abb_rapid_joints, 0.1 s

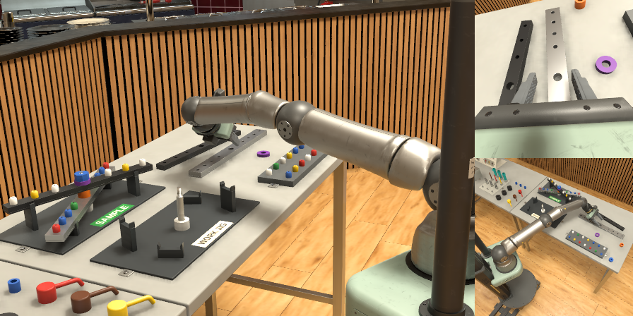R joints -10 76 -6 26 -48 65 -89, 860 -43 850, 41 -69 -60, -89 -45 -8, 56. Torso joints 409. Base. Camera -646 965 1422, 78 -54 -33, -58 -81 -4
MoveAbsJ [-10.0,75.7,-6.1,25.5,-48.3,64.8,-88.9], vmax, fine, tool0;
g_MoveTo 56.3;
Set_torso [408.7];
Set_base [0.0,0.0,0.0];

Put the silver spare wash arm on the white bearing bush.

MoveAbsJ [-10.1,75.4,-6.3,26.7,-48.5,64.2,-88.1], vmax, fine, tool0;
Set_base [-0.2,-0.1,0.0];
